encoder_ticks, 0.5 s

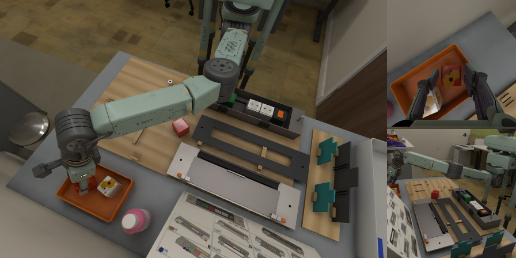R joints -3 105 92 53 81 71 -8, 910 -343 67, 33 -31 -89, -68 -73 0, 56. Torso joints 601. Base. Camera 920 -17 624, -42 -7 -90, -24 97 4
2010,3242,3092,2655,2968,2854,1955,56,601,0,0,2048

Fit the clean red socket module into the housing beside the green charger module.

1944,3286,3062,2748,2938,2924,2073,60,601,0,0,2048
